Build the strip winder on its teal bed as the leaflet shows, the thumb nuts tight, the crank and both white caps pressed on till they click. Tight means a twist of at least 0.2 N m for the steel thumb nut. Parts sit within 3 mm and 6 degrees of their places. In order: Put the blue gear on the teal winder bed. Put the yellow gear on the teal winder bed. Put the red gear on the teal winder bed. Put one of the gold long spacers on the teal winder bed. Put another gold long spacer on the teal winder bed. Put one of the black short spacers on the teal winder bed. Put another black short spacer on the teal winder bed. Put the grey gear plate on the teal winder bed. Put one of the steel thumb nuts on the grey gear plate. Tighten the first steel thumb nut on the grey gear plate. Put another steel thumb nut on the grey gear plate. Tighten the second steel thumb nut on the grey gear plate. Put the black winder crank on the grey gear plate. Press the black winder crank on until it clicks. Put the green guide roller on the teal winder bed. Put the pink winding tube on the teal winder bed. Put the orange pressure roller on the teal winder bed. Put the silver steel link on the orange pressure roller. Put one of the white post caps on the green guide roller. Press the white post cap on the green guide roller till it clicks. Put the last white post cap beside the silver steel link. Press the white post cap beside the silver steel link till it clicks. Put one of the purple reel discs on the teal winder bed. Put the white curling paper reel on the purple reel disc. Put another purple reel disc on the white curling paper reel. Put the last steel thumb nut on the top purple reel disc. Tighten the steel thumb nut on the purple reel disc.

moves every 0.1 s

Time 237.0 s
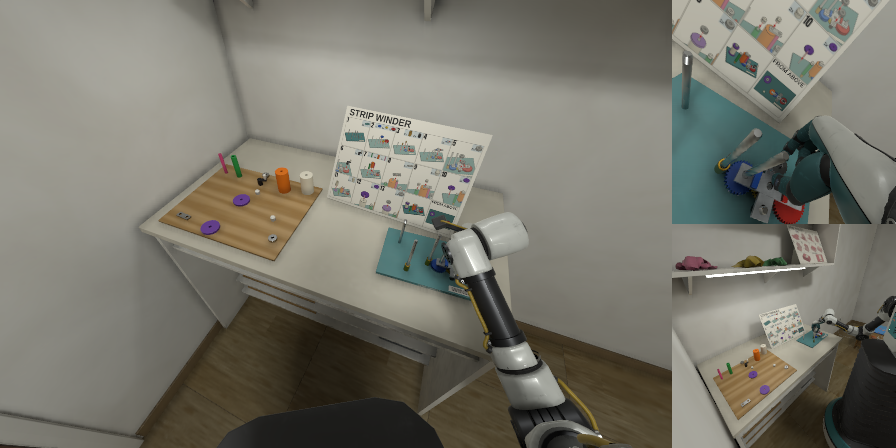C546 R580638354499600500548500588008t513531624i515564625m507544565r490541558l479540553e580624260 E492543

R497498501499539499500
R497498501499519499500t508532486i505471487m500501498r499501498l500501498
R499498500
hold
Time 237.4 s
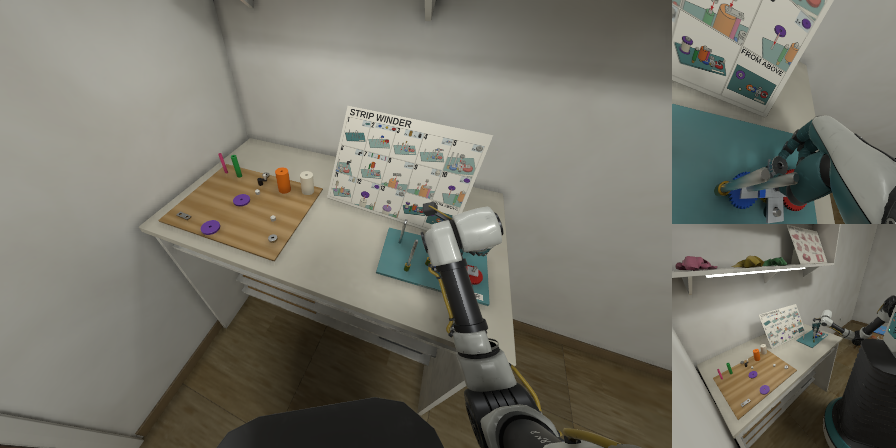C546 R580638354499600500569501572008t512531624i517564625m507545563r490542556l478541551e566628266 E492543

Rt509529488i504473489r500501500
R498498501500498499500t504514496i501487496
R498498501500496500500t499500500i501500500r500500501
R499496501500482500500t499498500i501502500r500499500
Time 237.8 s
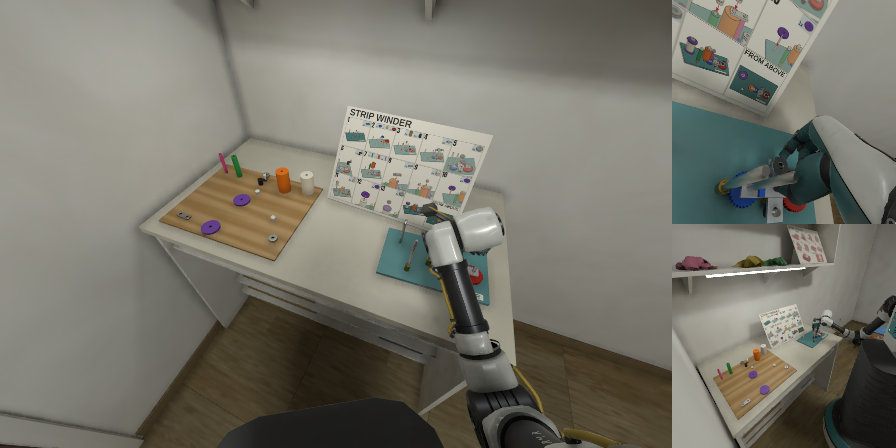C546 R580638354500600500565501576011t512529624i516566625m507545563r490542557l478541551e566628265 E492543

R500494501500462500500t499497500i501503500
R500494499500450500500
R499495498500445500500i500501500
R498497498500447501500t500500499i500498500
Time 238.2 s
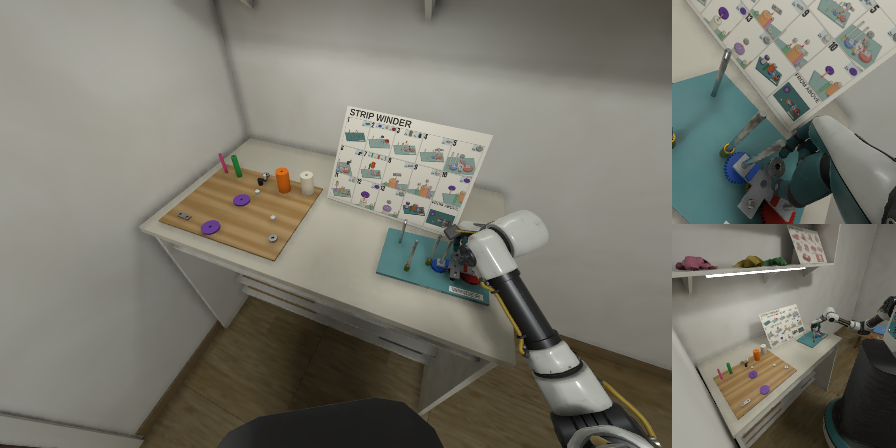C546 R580636354501600499510501599015t511526624i516568625m507545563r490541556l478541551e592617257 E492543

R498498499500449501500t502498500i499500500m500499505r500499504l500500503
R498498500500452502500m500499506l500499503
R498498500500454502500
R500497500501455501500r500500502l500500502
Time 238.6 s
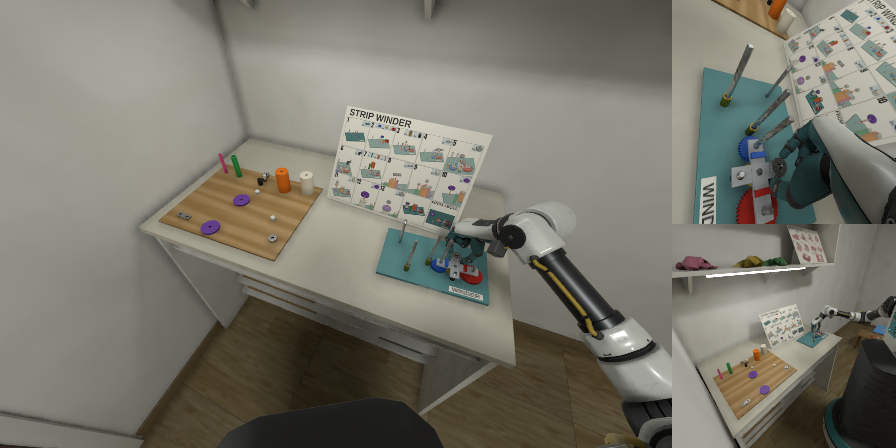C546 R579636354501600499438501578016t513525624i515568625m507544569r490540560l478540554e607601258 E492543

R500499500501453501500m500500502r500500502l500500502
R500502500500451501500
R498502500500457501500r500500502
R498500499500476500500r500500501
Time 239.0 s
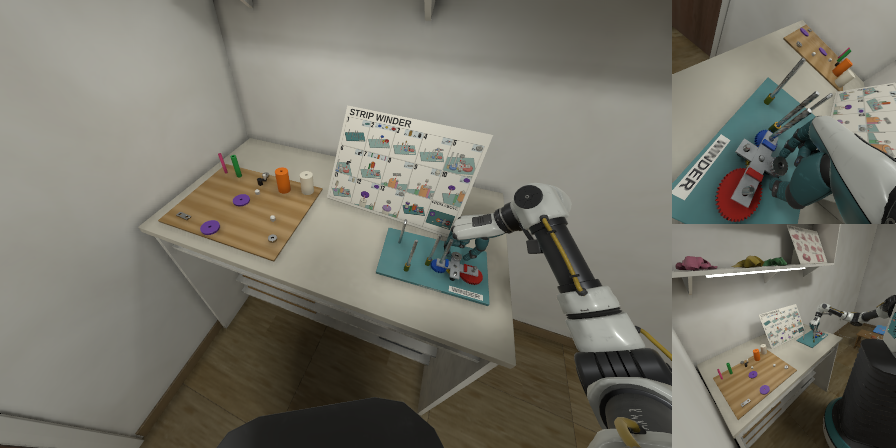C546 R579637354500600500404500527016t513525624i515568625m507543570r490540562l478541556e600603271 E492543

R498498499500492500500t501500500m499500502r500500502l501500501
R499498498i500501500r500500502l500500502
Rm500500502r500500502l500500502
Rt501500500m500500502r500500502
Rt501503500i500498500m500500502l501499502
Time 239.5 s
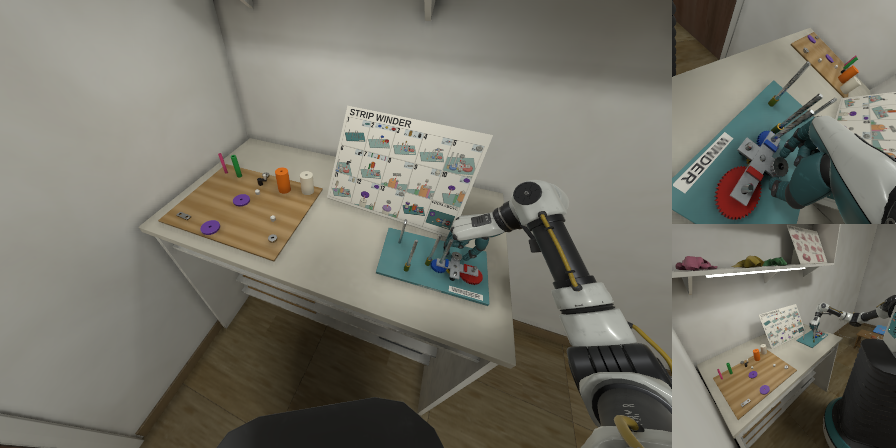C546 R579638354500600500403500525017t514525624i515569625m506543572r490540565l478540558e598604273 E492543

Rt501504500i500496500
Rt501504500
Rt500504500i499496500
Rt500499500i500496500
Rt500504499i500496499
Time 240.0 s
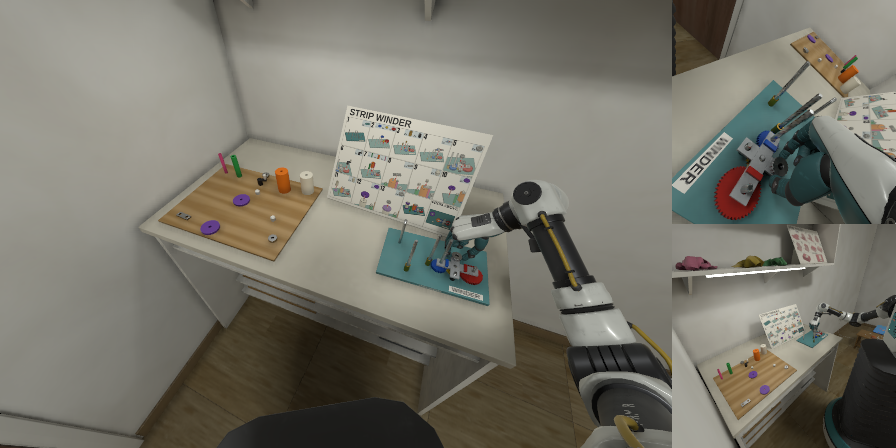C546 R579637354500600500403500525012t515528624i515565625m506543574r490540566l479539559e598604273 E492543

Rt502519494i503482494m500500498r500500498l500500499
Rt504533487i506470487m500500497r500500497l500500497
R500498499500501500500t504537483i506466483m500500497l501500497
R499498499500512500500t504537483i507465482m500500497r500500497
R499498499500525499500m500500497r500500497l501501498
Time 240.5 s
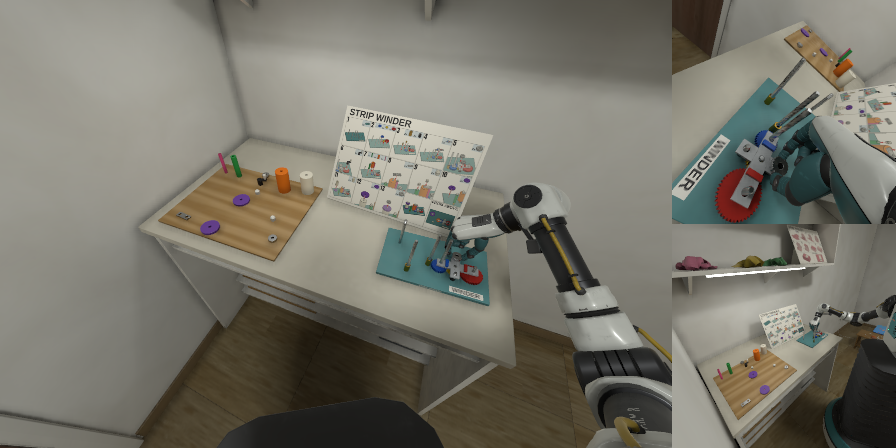C546 R579638354500600499407500536009t514530624i516564625m506543570r490540562l479540556e600603271 E492543

R499498498500533499500m500500497l500500498
R500499499501535500500m500500497r500500497l500500498
R500499500501536500500t508536483m500500497l500500498
R500498500500536500500m500500497r500501497l500501498
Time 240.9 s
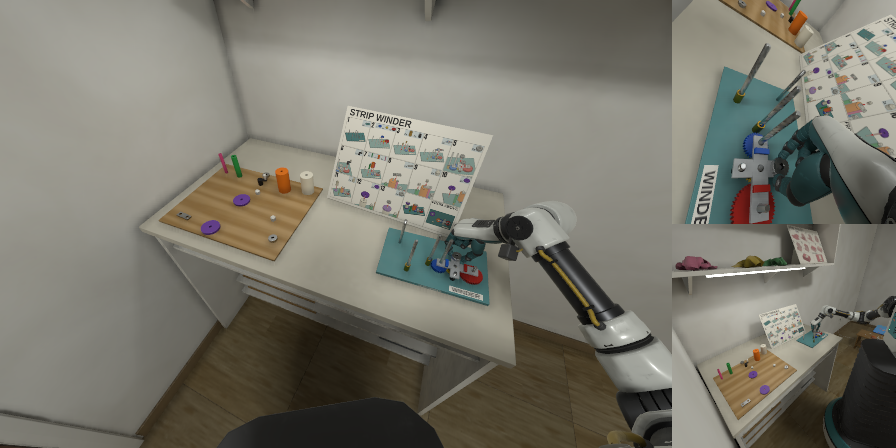C546 R579638354500600500436500577008t511531623i516564625m506543566r490540559l479540553e607601260 E492543

R500498500500536500500
R500499500500536500500t510536483m500501498l500501498
R500499500500537499500t511536483m500501498r500501499
R500499500500536499500
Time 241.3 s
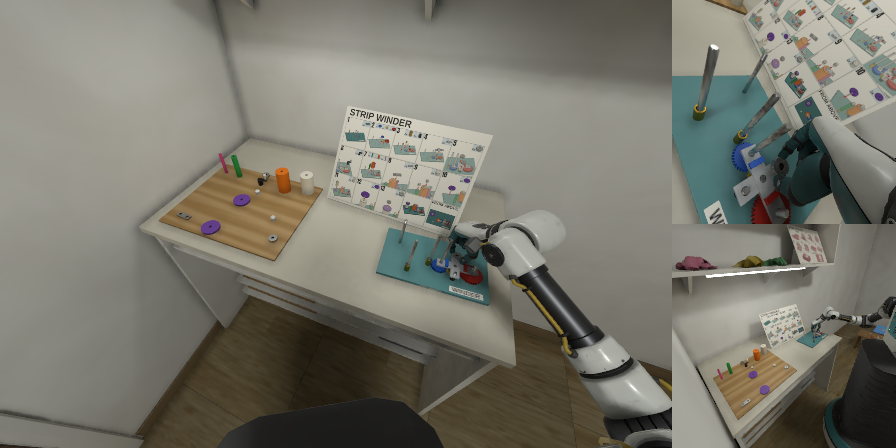C546 R579638354500600500482500598008t510531623i517563625m506544563r490541557l478541551e604607255 E492543

R500498499500525499500
R500498499500511499500t513536483i505466483r499501499l500501500
hold
Rt516537483m500501500r499501499
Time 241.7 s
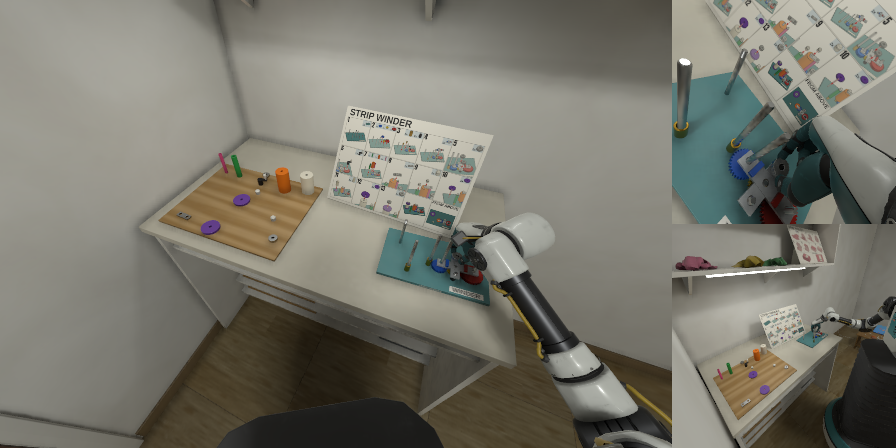C546 R579638354500600500498500600008t508531623i517563625m506544563r490542556l478542551e597614255 E492543

R501498499500501500500
R501498499500512500500
R501499499499526499500t516537482i505467483
R500499499499534499500
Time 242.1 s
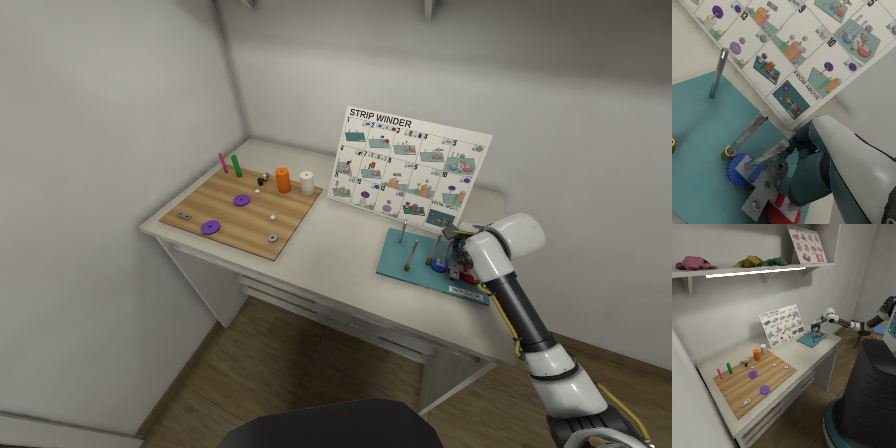C546 R579638354499600500521500598009t510531623i517563625m506545563r489542556l478542551e591618256 E492543

R500499499500535499500
R499498499500525499500t517537482
R496498499500512500500
Rt507533484i507467483
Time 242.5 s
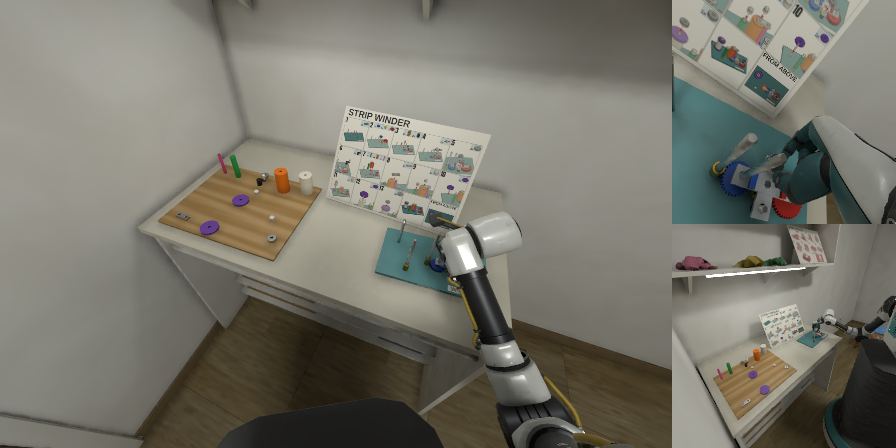C546 R580638353500600500549500587005t514534623i515562624m507545563r489542556l478542551e575626261 E492543

hold
Rt505527488i506471486
Rt505510497i502487496
R492498501500498501500t507487505i500503500
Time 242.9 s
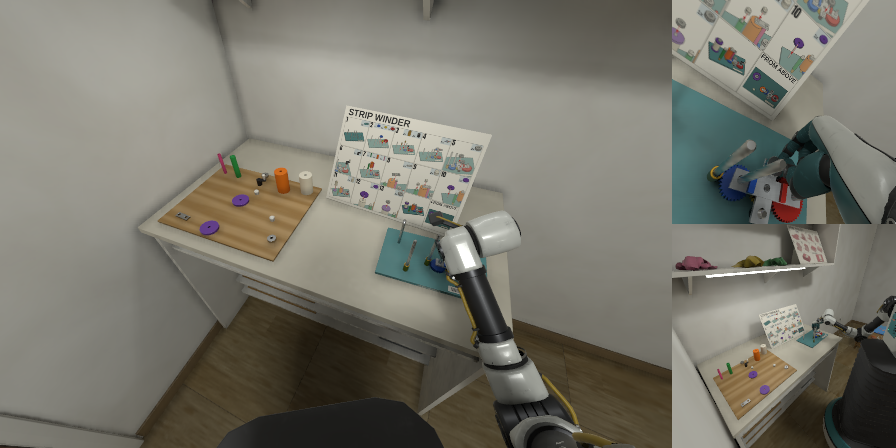C546 R580638354501600500549500587000t508553615i516559624m507545563r489542556l478542551e574626261 E492543

Rt504478508i499506501
Rt504477508i499507501
Rt506471508i500508501m500498503r500500503l501498502
Rt510471507i500504501m500499504r500499504l500499503
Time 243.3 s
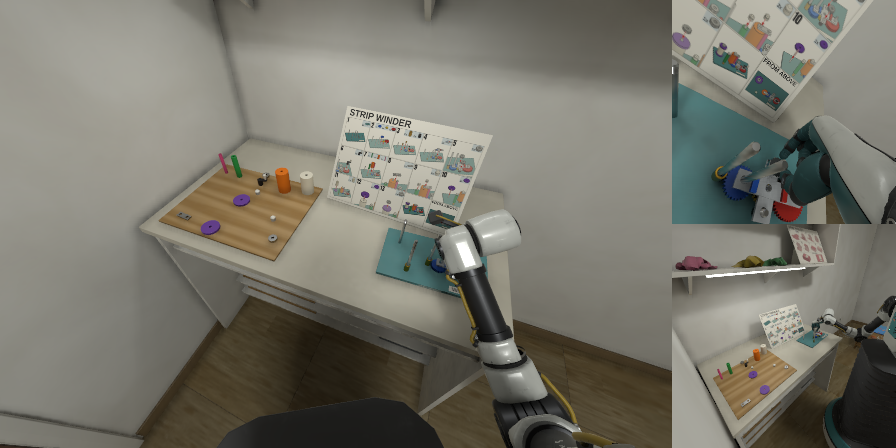C546 R580636354500600500548500587007t508535621i515568625m507544564r490542558l478541552e575626262 E492543

Rt513473505m500498507r501497504l501498505
Rt509487502m500499507r500499505l500499503
R500497500500490500500t501502500i499500500m500500503r500500504
R500494500500478500500t498508500i500501500m500500502r500500504l500500502
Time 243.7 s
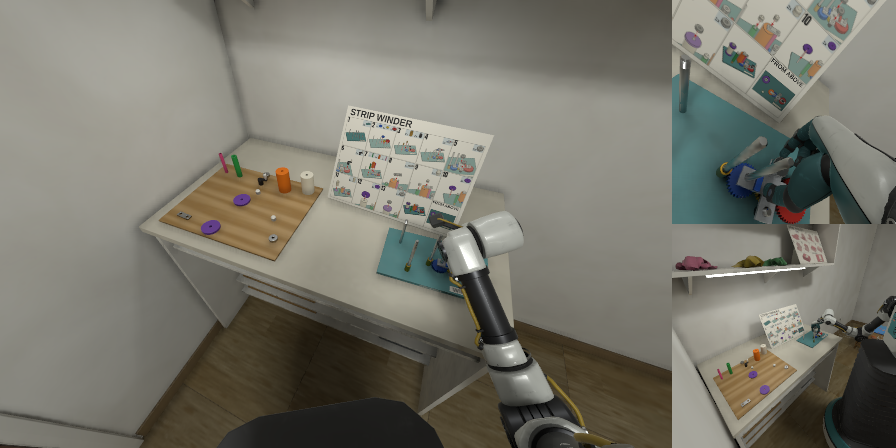C546 R580637354500600499540500592024t517517625i515569625m507543571r490541563l478540556e577625260 E492543

R500495499500472500500t497508500m500500502r500500502
R499500499500471500500t498505500r500500502
R498501499501480501500m500500502l501500502
R498499499501491501500m500501502
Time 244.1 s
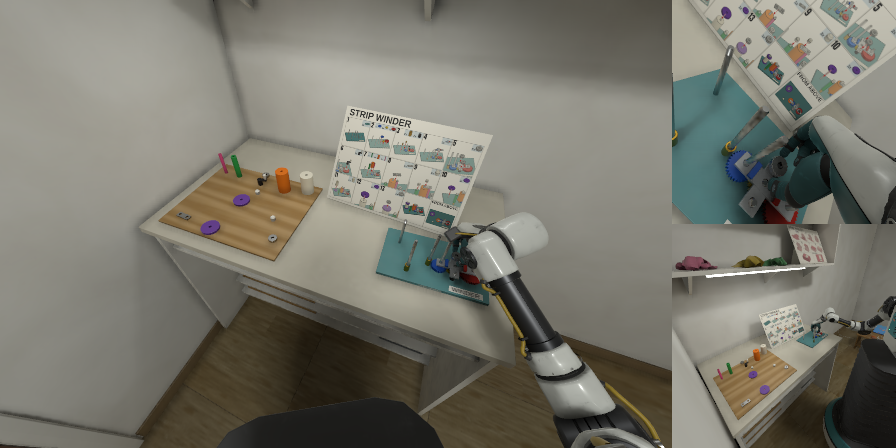C546 R580638354500600500508500600018t515524625i515570626m507543573r490541566l478540558e592617256 E492543

R498498500
Rl500499501
Rt500504500i499496500
Rt500506500i499495500
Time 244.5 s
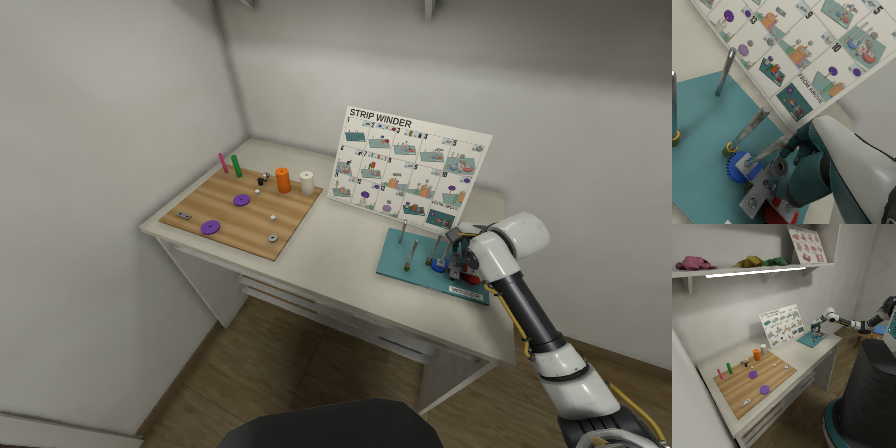C546 R580637354500600500507500600015t515526625i515568626m507544574r490541566l478539560e594616256 E492543

Ri500494500
Ri501494500
Rt501512497i502488497m500500499l501500499
Rt503526491i505474490m500500497r500500497l501500497
Rt504535484i506466483
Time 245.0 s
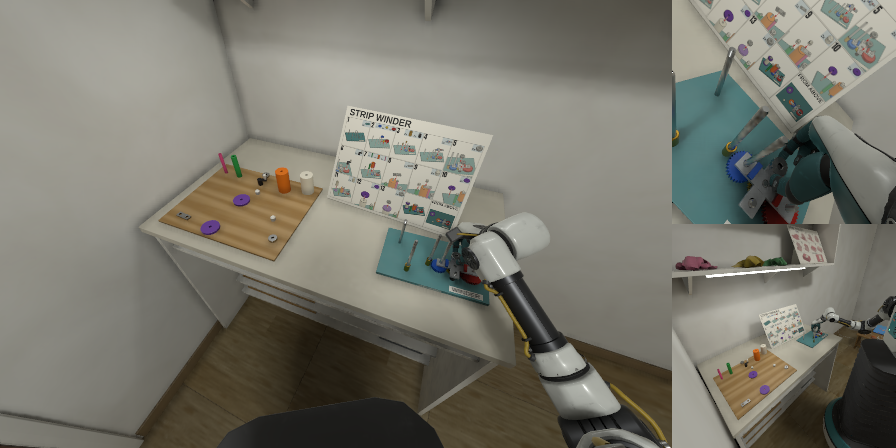C546 R580637354500600500508500600010t515529625i516564626m507544573r490541565l479539559e594616255 E492543

R499499499500510500500t504533485i505468484m500500497r500500497l501500497
R498499499500522500500t504529489i502472488m500500497r500500497l501501497
R498499500500530499500t505523492i502478491m500500497
R499499500499532499500t508526491i504475490m500500497r500500497l500500498
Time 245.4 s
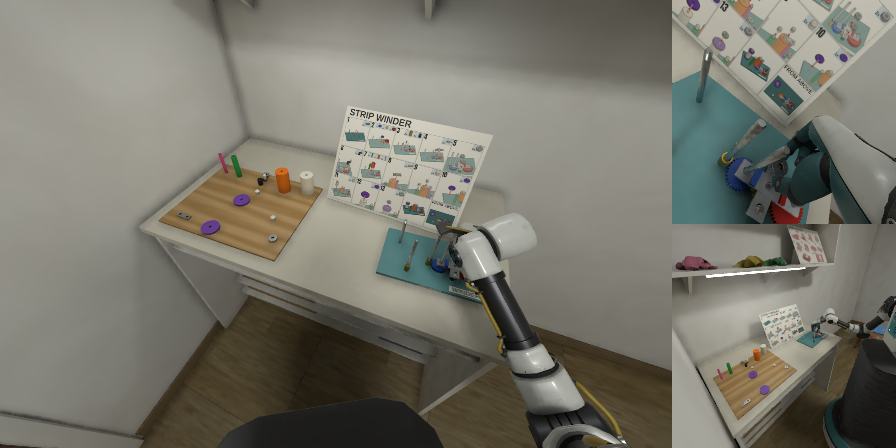C546 R580638354500600500533500594009t511530624i515563625m507544569r490540561l479540555e583623258 E492543

R498498500500532500500t510528490i505474490m500500497r500500497l500500498
R498499500500531500500t511530488i504472488m500500497l500500498
R499499499500522499500t511532487i505471487m500500497r500501497l500501498
R499498499499510499500t513530488i505473488m500500497
